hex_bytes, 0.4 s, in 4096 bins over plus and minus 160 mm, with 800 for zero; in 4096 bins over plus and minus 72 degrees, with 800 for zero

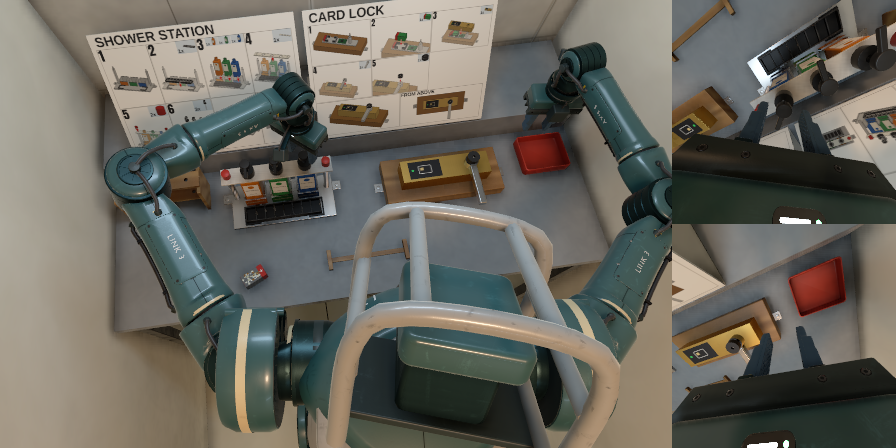R 455 898 573, 0 100 1, 100 0 1, 34. L -73 891 498, 1 100 1, -83 0 55, 44. Base. Camera 1089, 0 94 35, 100 0 0

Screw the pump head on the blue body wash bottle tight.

800800800800800800B0D8028027E17FB80C364999800800800
